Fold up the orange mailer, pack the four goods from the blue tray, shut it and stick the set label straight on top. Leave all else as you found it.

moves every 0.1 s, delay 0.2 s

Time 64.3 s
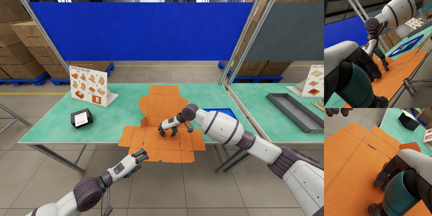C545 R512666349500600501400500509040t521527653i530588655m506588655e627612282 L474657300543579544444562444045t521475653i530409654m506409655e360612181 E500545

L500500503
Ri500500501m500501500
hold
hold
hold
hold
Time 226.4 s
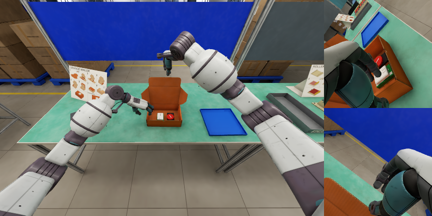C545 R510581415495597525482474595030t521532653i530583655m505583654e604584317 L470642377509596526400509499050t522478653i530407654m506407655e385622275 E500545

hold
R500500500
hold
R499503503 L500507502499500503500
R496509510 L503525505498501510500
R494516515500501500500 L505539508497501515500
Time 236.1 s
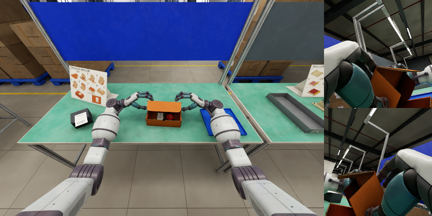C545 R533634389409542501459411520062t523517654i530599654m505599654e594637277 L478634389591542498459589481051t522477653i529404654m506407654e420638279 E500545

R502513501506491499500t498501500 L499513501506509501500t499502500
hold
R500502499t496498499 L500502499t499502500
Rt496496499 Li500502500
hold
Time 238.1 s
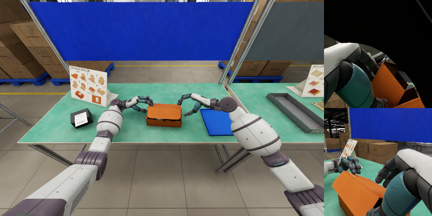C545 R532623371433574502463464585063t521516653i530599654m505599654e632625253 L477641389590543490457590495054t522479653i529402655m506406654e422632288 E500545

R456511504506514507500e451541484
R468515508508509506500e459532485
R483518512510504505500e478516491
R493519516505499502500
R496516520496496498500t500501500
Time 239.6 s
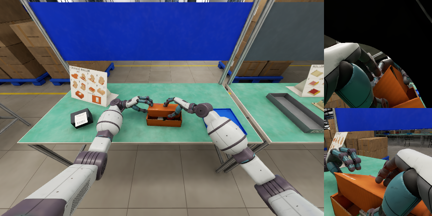C545 R511641380432573504467464587065t520517653i530599654m505606655e616634261 L477641389590543490456590495053t521479653i529404655m506406654e422632288 E500545

R502507484484506490500t501506500i500496500m500494499 L473478501501498509500
R502509486489504493500 L476482498501496518500t500501500
R501513490494502497500t501496500i500502500m499493499 L481486497501495524500t500499500e460493488
R501515495m500494500 L484486497502495525500e460489490
R500511499 L489489499502496519500
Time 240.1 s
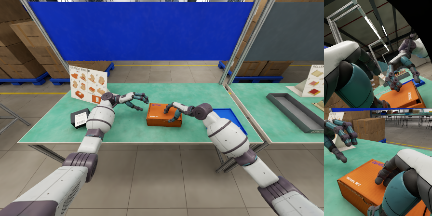C545 R512647372441581494469485594057t521522653i530596654m506602654e618633260 L466633389577564495436576493063t522484654i529401655m506401654e408630285 E500545

R500509499m499494501 L494496500
Ri500501500
Rm498493501
Rm497493501 L501499502500500500500
Rm497493501
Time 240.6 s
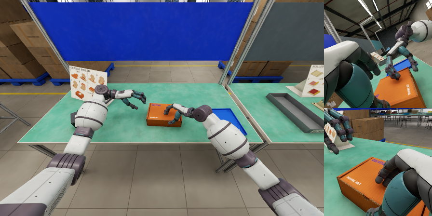C545 R512648372441581495470483594063t522517653i530599654m507601654e618634259 L462631388565576499424565492063t522484654i529401655m506401654e400627283 E500545

R500504499t500502500i500498500m498496500 L496500499500497500500t499498499i500502500m500502500
R504486499t500506500i500494500m499494500 L480502490500487500500t499494499i500506500m500505500
R510468500498498498500t500509500i500491500m499491499 L464503481500477500500t500491500i500509500m500509500
R515461504502492495500t500511500i500489500m500490500 L456501475501473500500t500489500i500511500m500511500
R520472507504486492500t500510500i500489500m500490500 L455501474502472500500t500490500i500511500m500511500
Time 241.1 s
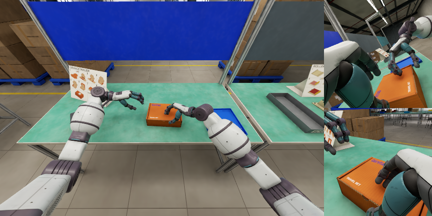C546 R514641371442581494468485594053t522522653i530594654m506596654e620631260 L454632384563577510426564478053t521479653i529406655m506405654e393632269 E500545

R525486512505481491500t500508500i500495500m500490500 L457504476501472500500t500492500i500505500m500504500
R528493516507479490500t499501500i500496500m500495500 L459506478501472500500t500498500i500504500m500504500
R528495516508478489500t499502500m500497500 L459506478501472501500t500498500
R527495514507478489500t500499500m499500500 L459505477501473501500i500504500m500502500
R527494514507478489500t500504499i500497499m500498499 L459504477501473500500t501488498i500509498m500504499
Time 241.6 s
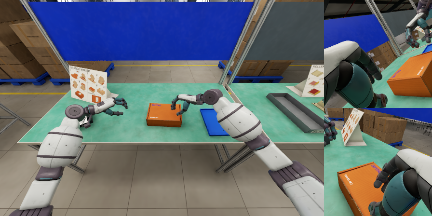C545 R528633377460591488437483575033t521531653i530584655m506584654e628617273 L430633373549577541446564445033t521469653i529416655m506415654e384640232 E500545

R527495514508478489500t500501500i500499500m500499500 L459505477501472500500t500499500i500501500m500500501e516511444
R528496514508478488500t500501500i500499500 L460505478501472501500i501498500m500500501e529516450
R528496514507478488500t500504500i500498500m500499500 L460504479501472502500m500499501e541520459
R528496514507478488500t500499500i500501500m500501500 L460505480501472501500e555525469
R524496512507480490500t500500501m500501500 L460506480501472501500i500499500e568527479
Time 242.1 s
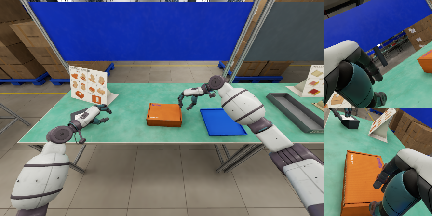C545 R544631385485598491409490541029t521533653i530582654m506583654e628606286 L407635363521576561478565427029t521467653i530418654m506417655e394647205 E500545

R514498507504488494500m500501500 L460506480501471501500e573525489
R505500502501496497500 L460506480500471501500e563518493
L460506480500471501500e552513496
R499499500 L460505481500471502500e549510502
L460506482500471502500e550509509
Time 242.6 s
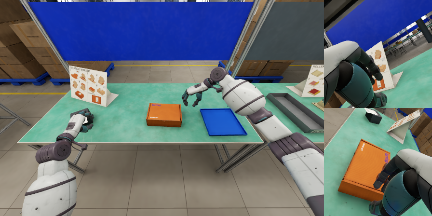C545 R551630388496600496403497522030t521533654i530583654m506584654e627601291 L383636351487575565516566427030t521468653i530417654m506417655e424657197 E500545

L465505485500474501500e545508515
L480504491500484501500e529505512
L494503498
hold
L500502501
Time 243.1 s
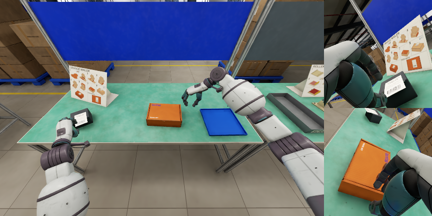C545 R551630388496600495403497522030t521533654i530583654m506584654e627601291 L368637344465574558539568437030t521468653i530417654m506417655e440659200 E500545

R500501500
hold
L499509505504500502500e503499495
L497522511511500507500e510499491
L496531515516500510500e522501496
L496533516517500511500e528502507
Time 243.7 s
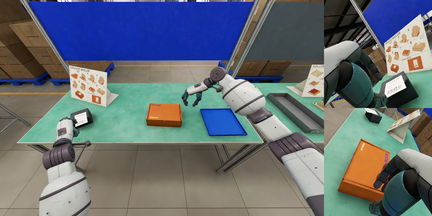C545 R551630389496600495403497522030t521533654i530583654m506584654e627601291 L368640346462570560537571440030t521468653i530417654m506417655e442659199 E500545

L496527516515500509500e523502516
L495520516510500506500
L493512515505500503500
L491505514
L491502513
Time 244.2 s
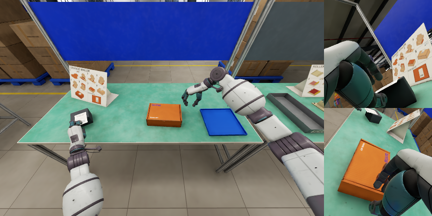C545 R551630388496600495403497522030t521533654i530583654m506584654e627601291 L365652355454547575525588460030t521468653i530417654m506417655e451660206 E500545

L492501513
L494501510
hold
hold
hold
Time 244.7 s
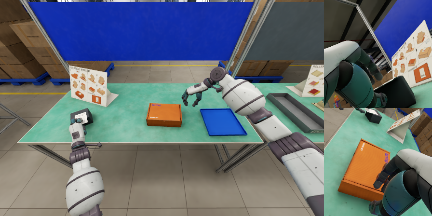C545 R551630388496600495403497522030t521533654i530583654m506584654e627601291 L361653361453546575524589460030t521468653i530417654m506417655e448661212 E500545

hold
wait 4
Lt500498500i500501500m500503499
Lt500495500i500504500m500506499
hold
Lt500496500i500504500m500505500
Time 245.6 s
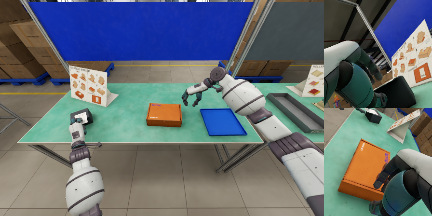C545 R551630388496600495403497522030t521533654i530583654m506584654e627601291 L361653361453547575524588460029t521467653i530417654m506418655e448661212 E500545

Lt500496500i500505500m500504500
Lt500496500m500504500
Lt500496500i500505500m500505500
Lt500496500i500505500m500504500
Lt500496500i500505500m500504500
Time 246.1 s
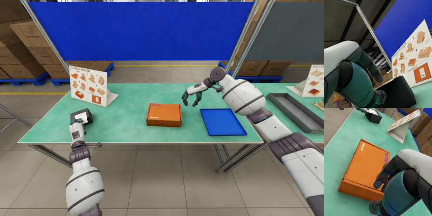C545 R551630388496600495403497522030t521533654i530583654m506584654e627601291 L361653361453547575524588460015t522460653i530424655m506426654e448661212 E500545

Lt500496500i500505500m500505500
L499500500t500496500i500505500
Lt500496500i500505500m500505500
Lt499495500i500505500m500499500
Lt500498499i500501499m500501499
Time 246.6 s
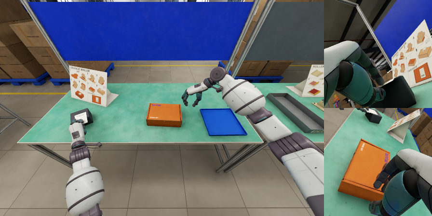C545 R551630388496600495403497522030t521533654i530583654m506584654e627601291 L361653361453547575524589460004t522456654i530431655m506431655e448661212 E500545

Lt500494498i500503499m500502499
Lt501490496i499506497m500504498
L500499501t501488496i499508497m500505498
L499493502
L498487503i500508497
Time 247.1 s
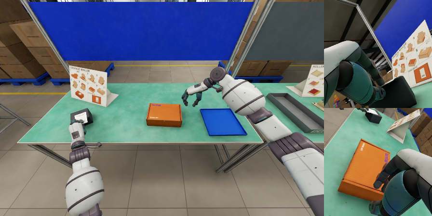C545 R551630388496600495403497522030t521533654i530583654m506584654e627601291 L361653361453546575524589461001t522454653i530433655m505432654e448661212 E500545

L497483504
L498481504t501493498
L499479502m501503499
L499478501
L501476498
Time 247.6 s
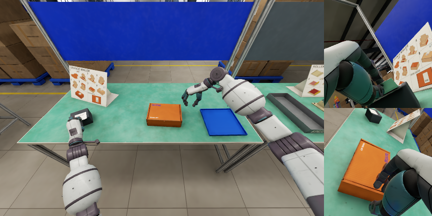C545 R551630388496600495403497522030t521533654i530583654m506584654e627601291 L360645363453547575525588460000t522450652i530434654m505434654e444661213 E500545

L503474495e495500497
L504473494e496500496
L504475495e495500497
L502485497e496499498
Le499500499
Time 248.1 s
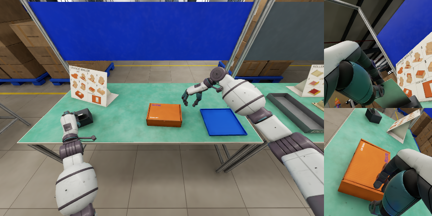C545 R551630388496600495403497522030t521533654i530583654m506584654e627601291 L361631361453547575525588460000t522451652i530434654m506434654e441660212 E500545

L500500500
hold
hold
B500495500
B500488500
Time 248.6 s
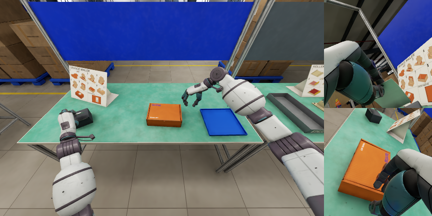C545 R551630388496600495403497522030t521533654i530583654m506584654e627601291 L361629361453547575525588460000t522451652i530434654m506434654e441660211 E500545

B500480500
B500474500
B500470500
L501499500 B500468500
B500469500
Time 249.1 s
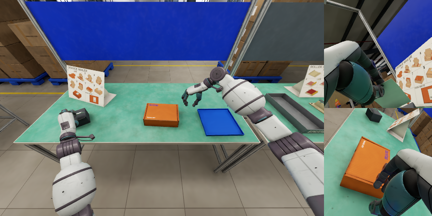C545 R551630388496600495403497522030t521533654i530583654m506584654e629601291 L361629361453547575524588460000t522451652i530434654m506434654e442660211 E500545

B501472500
B501477500
B500483500
Lm500504498 B500491500
hold
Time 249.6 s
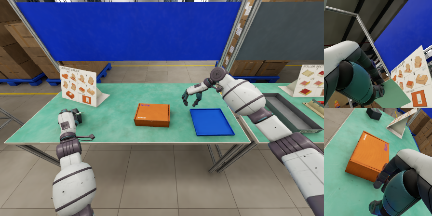C545 R551630388496600495403497522030t521533654i530583654m506584654e627601291 L361629361453546575524589460000t522451652i530434654m506434654e441660211 E500545

hold
hold
hold
hold
R482500507 L522499503500503500500
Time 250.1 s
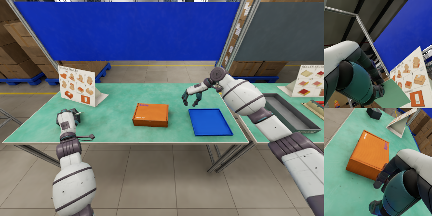C545 R551630388496600495403497522030t521533654i530583654m506584654e628601291 L361629361453547575525588460000t522451652i530434654m506434654e441660211 E500545

R462500515 L543499507501506500500
R452500518 L551500509501507500500
R457499517 L550500509501508500500
R473500510501501500500 L551499508501508500500
L552498507501508500500
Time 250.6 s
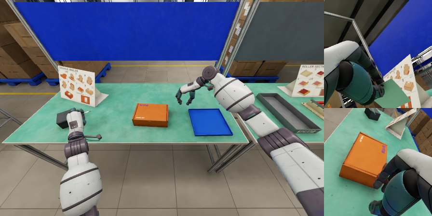C545 R536630394496600495403497522030t521533654i530583654m506584654e615602300 L379628364459546579521589459000t522451652i530434654m506434654e447661208 E500545

L553497507501508500500e505499492
L553498508501508500500e500499492
L551500509501508500500e498500493
L550501509500509500500e497500495
L550499509501509500500e498500498
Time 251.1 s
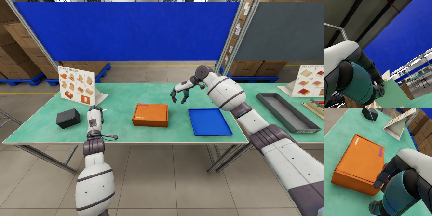C545 R532630396496600496403497523030t521533654i530583654m506584654e613602302 L407628368470544585515590458000t522451652i530434654m506434654e451660205 E500545

L551497508501508500500e498500500
L551499508501508500500e499500501
L551499509501508500500e498500503
L551499509501508500500e498500505
L550499509501508500500e498501506
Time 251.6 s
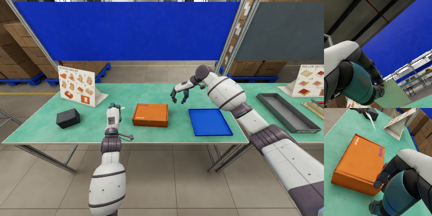C545 R532630396496600496403497523030t521533654i530583654m506584654e614602301 L435627373483543589509590458000t522451652i530434654m506434654e453660205 E500545

L550499509501509500500
L551499509500509500500e497501510
L551499508500508500500e499500511
L551499508501508500500e498500513
R500500500 L551499509501508500500e498501515
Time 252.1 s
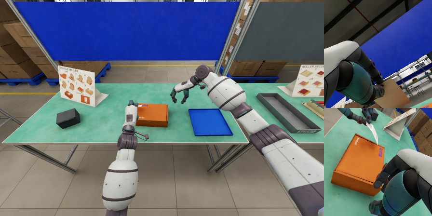C545 R532630396496600496403497523030t521533654i530583654m506584654e614602301 L464626378495542591502591458000t522451652i530434654m506434654e455661210 E500545

L547499508501508500500e498501516
L529499505e496500511
L510499501e495500504
Lt500494498e495500501
L499500500
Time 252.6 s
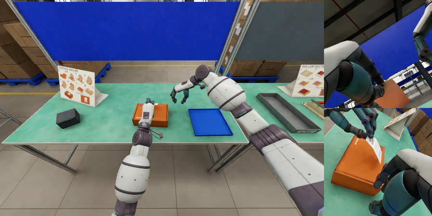C545 R532630396496600496403497523030t521533654i530583654m506584654e614602301 L485626381505540591498591460000t522451652i530434654m506434654e455661215 E500545

hold
hold
hold
R499500500 L499500500
hold
